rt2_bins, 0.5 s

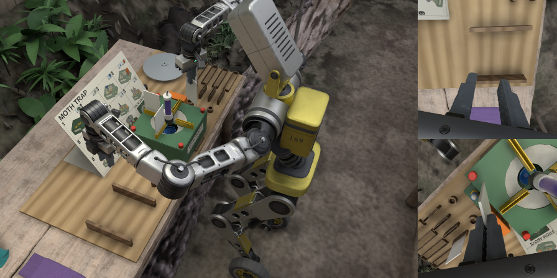R 379 -40 279, 0 0 -100, 46 89 0, 2. L 456 420 284, 0 0 -100, -97 25 0, 29. Base. Camera -113 1003 1289, 24 -60 -76, -92 -40 3

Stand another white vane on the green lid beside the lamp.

0 118 177 139 127 127 197 255 128 128 128 128 128 128 189 128 128 128
